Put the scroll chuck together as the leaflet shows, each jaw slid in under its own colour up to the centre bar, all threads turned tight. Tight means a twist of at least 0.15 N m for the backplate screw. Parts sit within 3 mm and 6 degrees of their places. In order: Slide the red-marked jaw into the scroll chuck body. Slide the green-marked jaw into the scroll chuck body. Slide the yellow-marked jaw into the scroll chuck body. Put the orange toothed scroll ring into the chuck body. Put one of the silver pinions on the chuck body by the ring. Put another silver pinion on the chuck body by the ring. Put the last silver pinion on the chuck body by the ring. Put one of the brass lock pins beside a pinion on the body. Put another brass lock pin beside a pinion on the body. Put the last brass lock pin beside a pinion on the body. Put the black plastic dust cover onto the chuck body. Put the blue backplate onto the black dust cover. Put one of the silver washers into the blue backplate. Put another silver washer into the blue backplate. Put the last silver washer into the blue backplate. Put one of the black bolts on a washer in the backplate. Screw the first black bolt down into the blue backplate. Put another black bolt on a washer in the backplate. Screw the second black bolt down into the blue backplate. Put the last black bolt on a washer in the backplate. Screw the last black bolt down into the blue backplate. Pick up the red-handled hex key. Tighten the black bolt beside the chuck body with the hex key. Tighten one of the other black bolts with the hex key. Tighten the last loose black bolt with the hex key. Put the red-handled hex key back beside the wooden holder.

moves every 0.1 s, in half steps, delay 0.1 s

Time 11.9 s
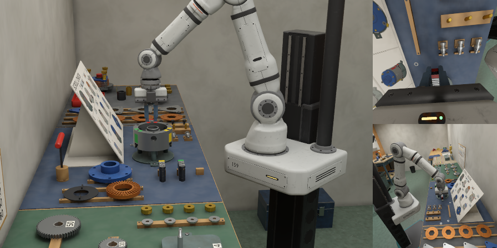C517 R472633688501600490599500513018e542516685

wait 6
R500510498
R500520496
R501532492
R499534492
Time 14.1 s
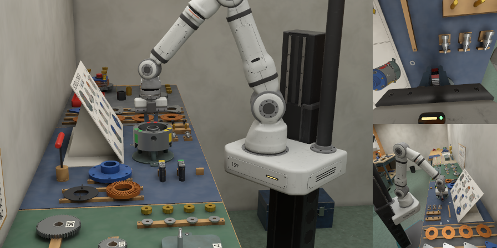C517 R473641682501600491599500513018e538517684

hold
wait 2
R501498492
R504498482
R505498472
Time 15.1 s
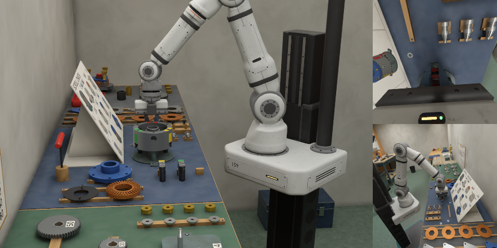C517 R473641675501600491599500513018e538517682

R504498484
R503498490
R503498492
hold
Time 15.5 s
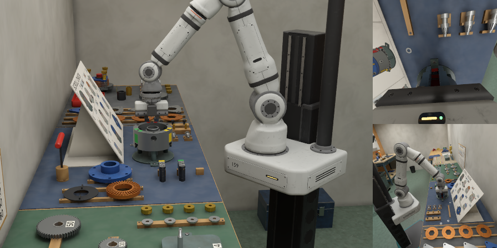C517 R474641673501600491599500513018e539517680

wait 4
R500498500
hold
R500498500500500500500
hold
R500500500500500500512
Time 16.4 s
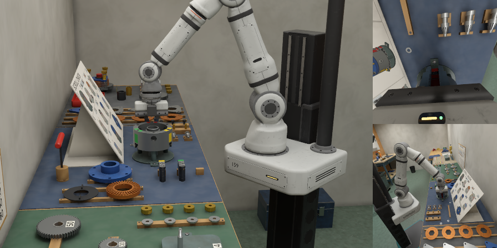C517 R474641672501600491599500513018e538517680

hold
hold
hold
hold
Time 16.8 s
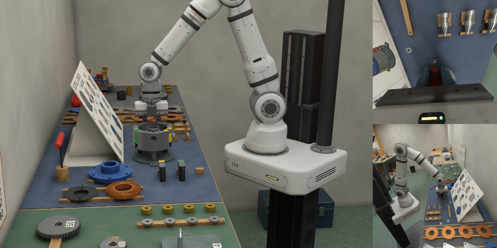C517 R474641672501600491599500513030e538517680

hold
R500496502
R499486506
R499470512500500500506
R498446518
R498426516
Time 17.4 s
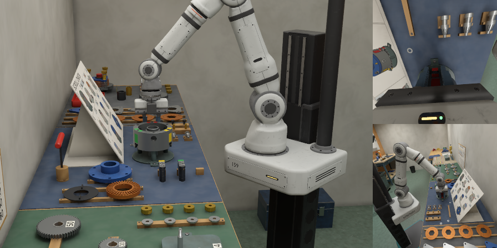C517 R474638674502600491599500513030e540516681

R500416504
R508420483
R523432448
R539448416
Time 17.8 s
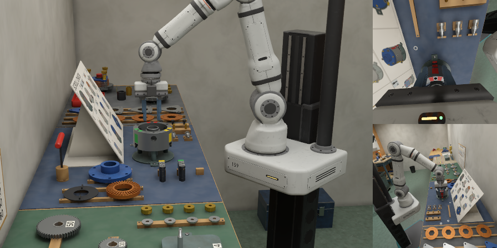C517 R475621673501600491599500513036e553513680

R551466396
R554484388498502500500
R557500384
R555516382
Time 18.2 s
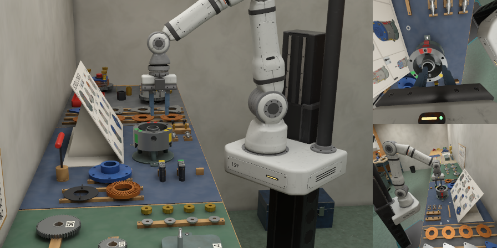C517 R483615655501600491599500513036e561512679

R554532386
R549546395
R543556411
R535560426
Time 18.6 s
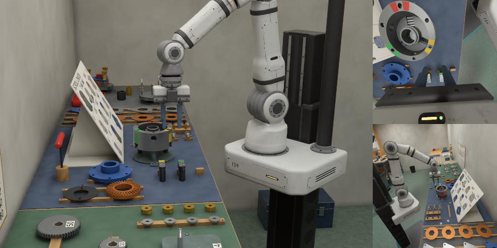C517 R493620633501600491599500512036e561512675

R527556443
R521546458
R514532471
R508518483
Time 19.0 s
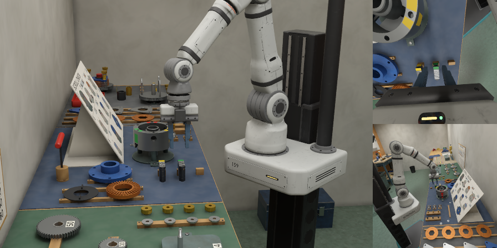C517 R499631620501600490599500512036e556513668

hold
R500502500
hold
hold
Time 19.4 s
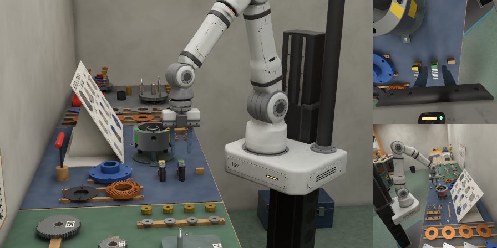C517 R500633618501599490599500512036e554514667

R500500500
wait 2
R500512500500500500494
R498524498
R498540498
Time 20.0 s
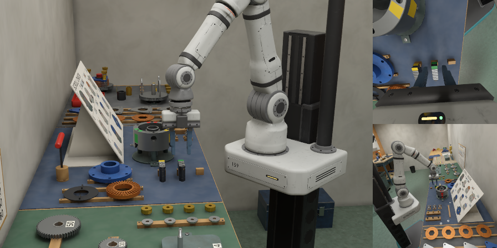C517 R500635618501599490599500512032e554514666

R498546498
R500542500
R500528500
R500512500
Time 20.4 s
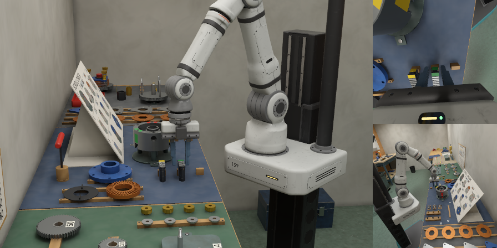C517 R500643618502599490599500512030e547516662

hold
hold
R500500500500500500470
hold
hold
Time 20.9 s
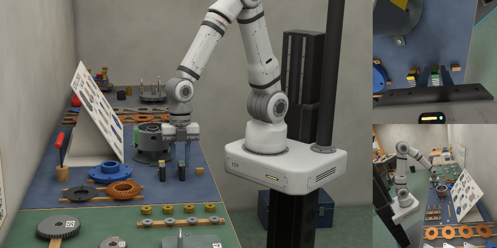C517 R500644618502599490599500512027e547516661

hold
hold
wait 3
R500486500500498500500
R496474498500490500500
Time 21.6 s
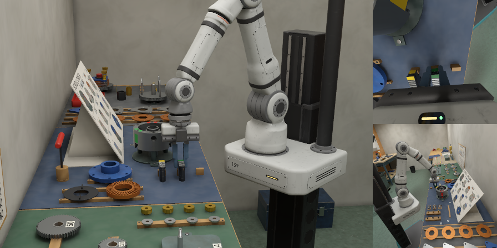C517 R500644618501599490599500512018e547516661

R487458490500472500500
R476450483498452500500
R456442480498428500500
R437444484498410500500
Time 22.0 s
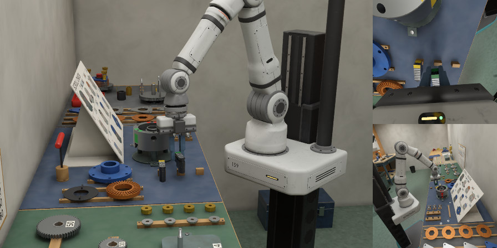C517 R497636615504599490593500536018e549516663

R416454496500398500500
R403470506500392500500
R395484519498388500500
R396496529498388500500
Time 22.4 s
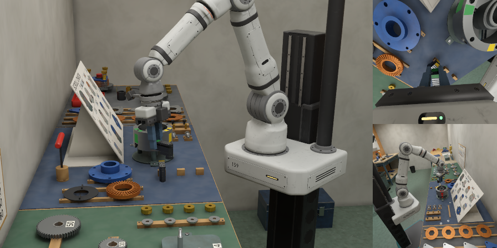C517 R479627615509599496547500588018e541518660

R401506538500392500500
R410510541500400502500
R424512541500412500500
R438514543500424500500
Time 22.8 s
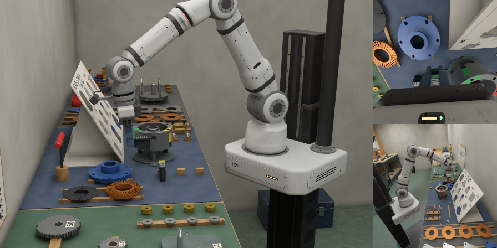C517 R460628623510599503476500597018e527525658

R452516542500444500500
R465518542498460500500
R478512534500476500500
R489508525500488500500
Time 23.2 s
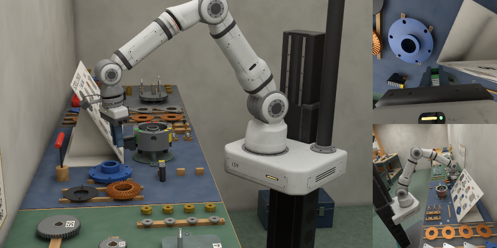C517 R450632632508599506441500581018e520529659

R497504512
hold
hold
hold
hold
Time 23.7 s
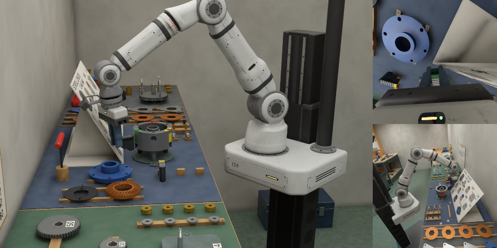C517 R450633634508599506440500580018e519529660

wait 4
R500510500
R502520502
R503536504
R503546506
R505548509
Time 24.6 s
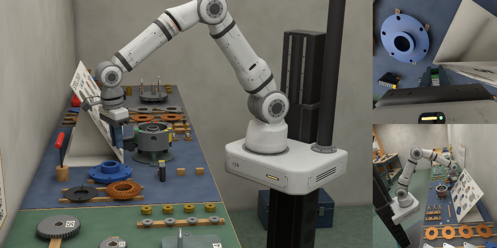C517 R450634634507600506440499580018e519529660

R507544511500500496500
R509538511
R507530511
R507524511
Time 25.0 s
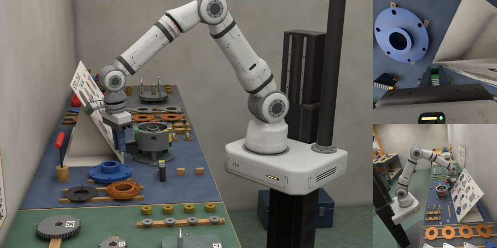C517 R452637635506600507440498580018e519529660

R507520511
R509518511
hold
R510518513
R512518516
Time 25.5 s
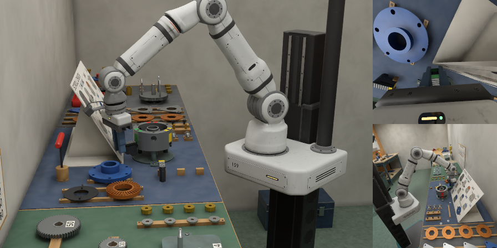C517 R452638635507600506440499580018e519529660

hold
R514518516
hold
hold
hold
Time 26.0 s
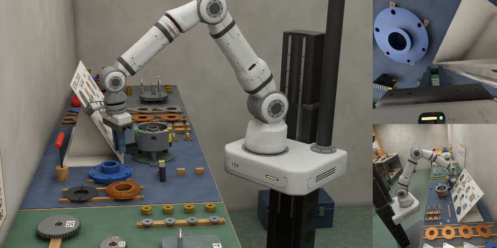C517 R452638635506600506440499580018e520528660

R510518513
R509520511
R507520511
R505520509
hold
R507520511
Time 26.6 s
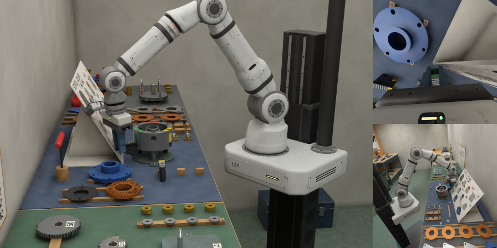C517 R452638635506600506440499580018e519529660

hold
hold
R507518511
hold
R509516511
hold
R508514513
R510514513
R512516514
R512516516
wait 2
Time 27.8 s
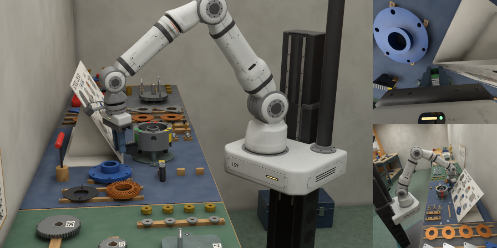C517 R452638635506600506440499580018e520529660

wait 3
R512518514
R510518513
R507520511
R505522509
hold
hold
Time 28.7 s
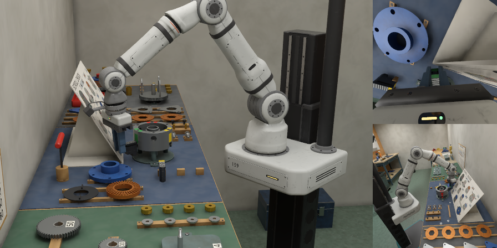C517 R452638635506600506440499580018e519529660

R507520511
hold
hold
R507518511
hold
R509516511
hold
hold
R509514511
hold
hold
R510514513
R512514514
R512516516
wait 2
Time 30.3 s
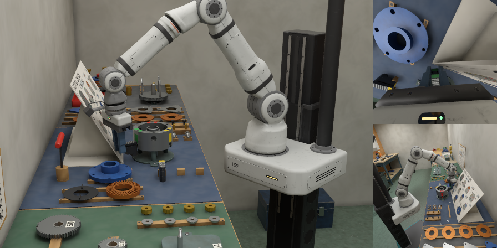C517 R452638635506600506440499580018e520529660

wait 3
R511512511
R509506509
R505500507
R502494502
R500482500
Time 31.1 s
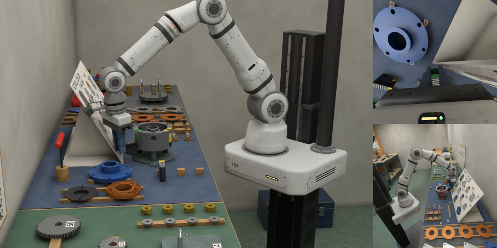C517 R452638635507600506440499580018e520529660

R498472498
R497458496500502500500
R495448493500510500500
R489440489500526500500
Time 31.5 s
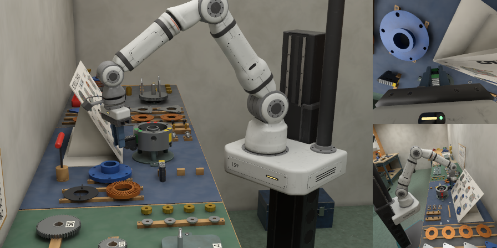C517 R451632634508599506441500581018e521528661

R488438480502544498500
R492436471502560498500
R505436462500568500500
R536450456500576500500
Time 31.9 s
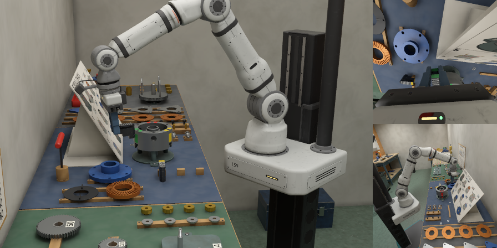C517 R449620630510599504471499596018e522527661

R566470454500582500500
R594498455500592500500
R608516459500600500500
R613532466500604498500
